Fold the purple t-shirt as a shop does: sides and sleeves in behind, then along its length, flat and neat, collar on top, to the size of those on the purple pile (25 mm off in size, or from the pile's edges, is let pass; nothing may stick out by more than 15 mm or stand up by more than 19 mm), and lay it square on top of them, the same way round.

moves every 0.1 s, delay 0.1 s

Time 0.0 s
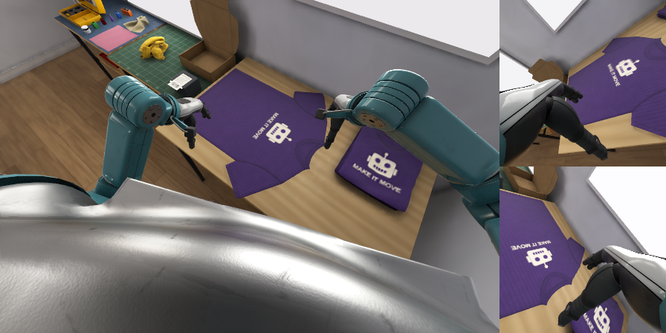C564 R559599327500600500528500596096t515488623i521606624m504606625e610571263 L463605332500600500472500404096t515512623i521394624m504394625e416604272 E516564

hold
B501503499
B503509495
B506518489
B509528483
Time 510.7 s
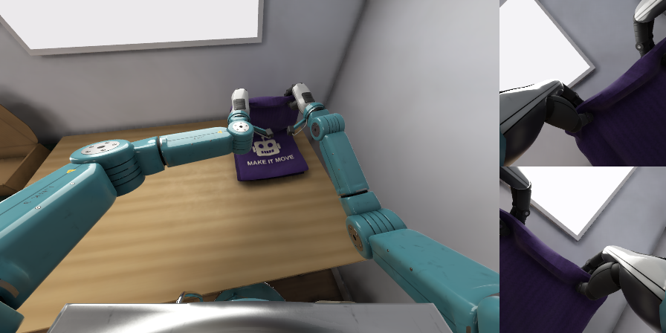C552 R537587395477563575490422562002t510540623i522556626m502560627e570598278 L495587388498563578510577437001t520458623i521440626m504444625e434567302 E500552

R502509489 L502509490
R502509490 L502509490
R501509491501500500500 L501509490
R501508491 L501508491501500501500
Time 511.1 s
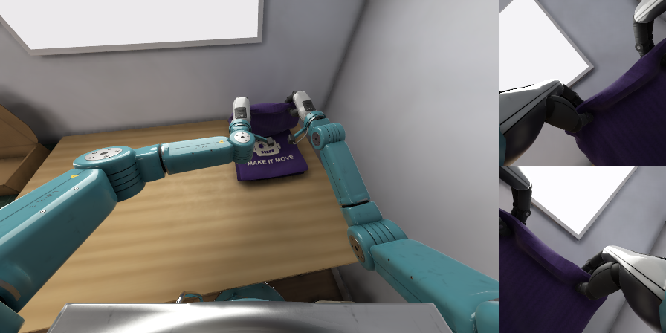C552 R538591390477562575490422562002t510540623i522556626m502560627e571601274 L496591384498562578510578438001t520458623i521440626m504444625e433570301 E500552

R502508491 L502508492
R502507492 L501507493
R501507494 L501506493
R501504495 L501505494
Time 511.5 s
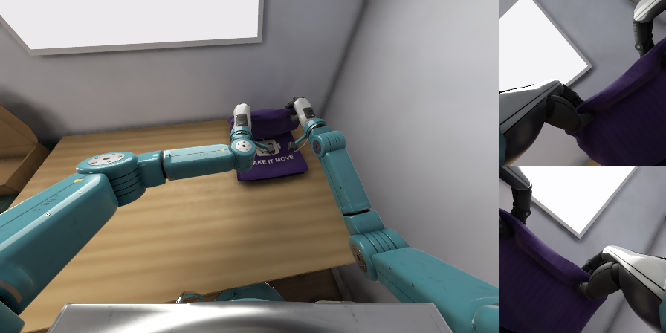C552 R539595387477562575490422561002t510540623i522556626m502560627e572604269 L497594380498562579510579439001t520458623i521440626m504444625e433573299 E500552

R501504496 L501504496
R501503497 L501503497
R500502498501500500500 L500502498
R500501498 L500501498
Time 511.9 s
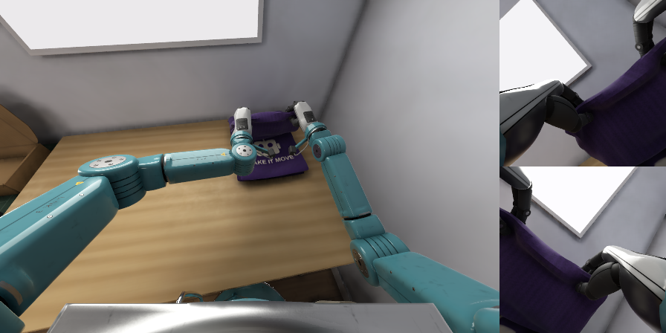C552 R539596385477562575490422561002t510540623i522556626m502560627e572605268 L497596378498562579510579439001t520458623i521440626m504444625e433574299 E500552

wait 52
L500500500
hold
hold
hold
hold
hold
hold
hold
hold
hold
hold
hold
hold
R500501499 L500501499
R500502497 L501502497501500500500e501499501
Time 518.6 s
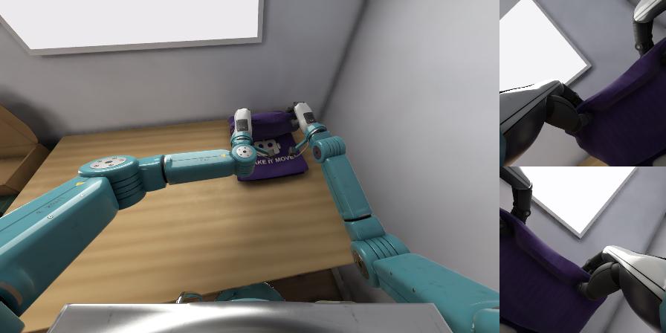C552 R539596385477561576490421561002t510540623i522556626m502560627e572605267 L497596378498562579510579439001t520458623i520440626m504444625e433574299 E500552

R501503496 L501503496
R501504495 L501504495
R501505494501500501500 L501506493
R502507492 L501507492501500500500
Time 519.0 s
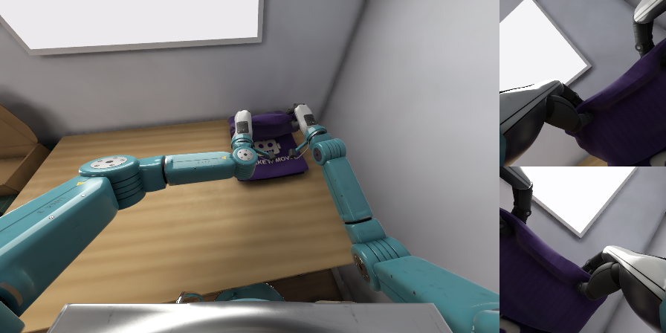C552 R539598383477561576490421561002t510540623i522556626m502560627e572606265 L497597376498561579510579439001t520458623i520440626m504444625e433574299 E500552

R502508491 L502507491
R502508491501500500500 L502508490
R502508490 L502509490
R502508490 L502508491501499500500
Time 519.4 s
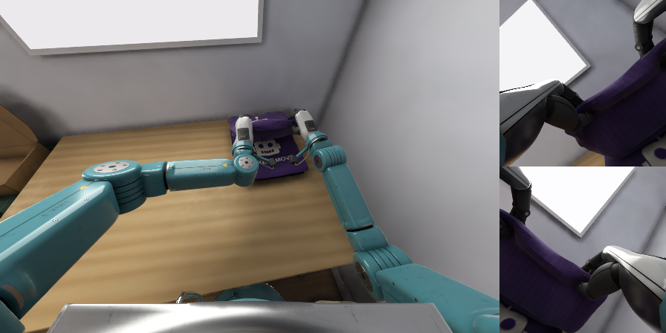C552 R540601380477560576491420560002t510540623i522556626m502560627e573608261 L498601373498560580510579440001t520458623i520440626m504444625e433577297 E500552

R502508490 L502508491
R502508491501500500500 L502509491501500500500
R502509491 L502508490
R502508491501500500500 L502508490
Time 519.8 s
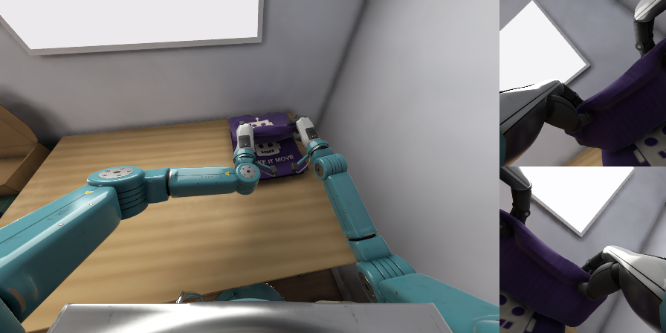C552 R541604375477560577490420559002t510540623i522556626m502560627e574609257 L499604369498559580510580441001t520458623i520440626m504444625e433580296 E500552

R502509490 L502508490501500501500e502503498
R502508490 L502509491e502502498
R502509490 L502508491
R501508491501500500500 L502509491
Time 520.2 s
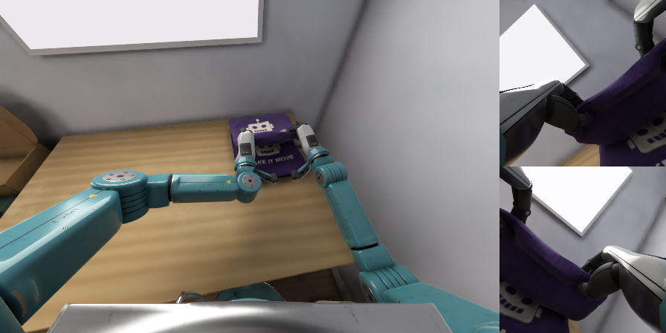C552 R541608371477559577490419559002t510540623i522556626m502560627e575611252 L499608365497559581509581442001t520458623i520440626m504444625e434581294 E500552

R501509491 L502509490
R502508491 L501509490
R502509490 L502508491501500500500
R502508491 L502508491
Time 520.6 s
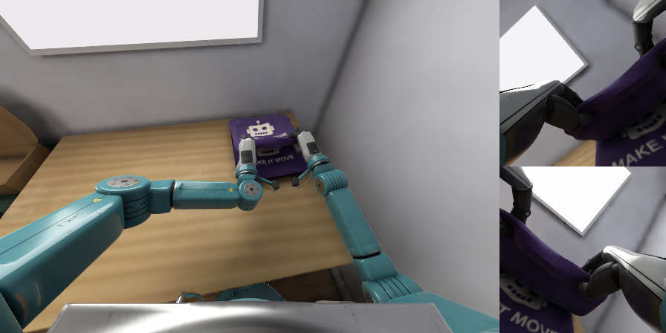C552 R542612368477558578490419558002t510541623i522556626m502560627e575612248 L500612361497559581509581442001t520458623i520440626m504444625e435584293 E500552

R502509491 L502509491
R502508491501500501500 L501509491
R501509490 L502508490
R501509490 L502508490
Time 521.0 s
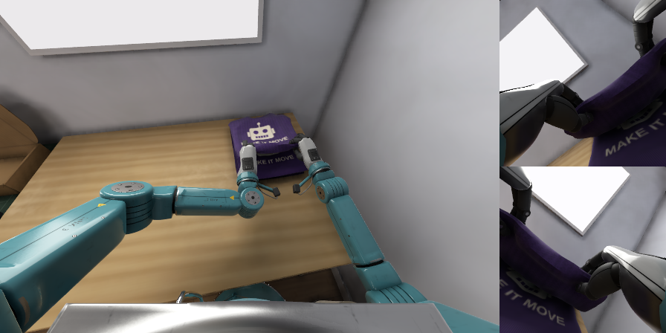C552 R543615364477558578491419558002t510541623i522556626m502560627e576613243 L501615357497558582509581443001t520458623i520440626m504444625e435587291 E500552

R502509491 L502509491501500500500
R502508491 L502509491
R502508491 L502509491e503503498
R501508492 L501507492
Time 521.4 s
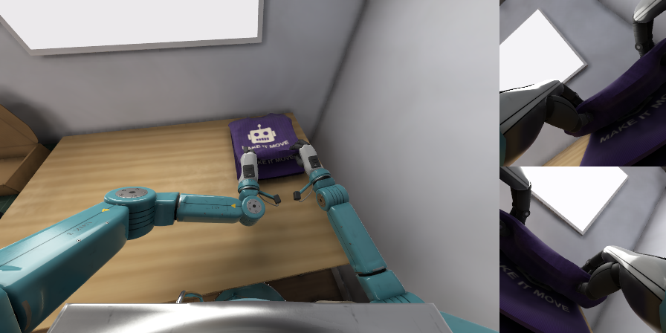C552 R543619360476558578491418557002t510541623i522556626m502560627e576613239 L502619353497557582509582443001t520458623i520440626m504444625e436589289 E500552

R501507493501500500500 L501506494
R501506494 L501505495
R501504496 L501504496
R501502498 L501503497
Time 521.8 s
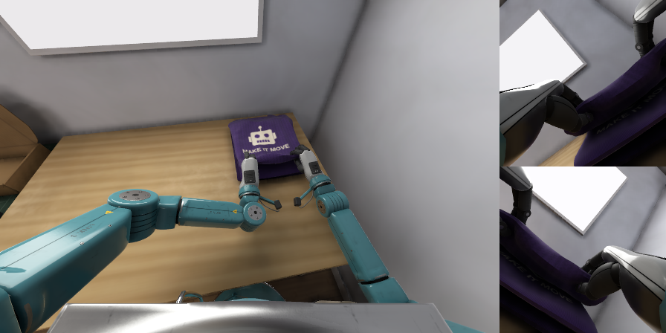C552 R544622357476557579491418557002t510541623i522556626m502560627e577613236 L502621350497557582509582443001t520458623i520440626m504444625e437590288 E500552

R500502498 L500502498
hold
L500500499
hold
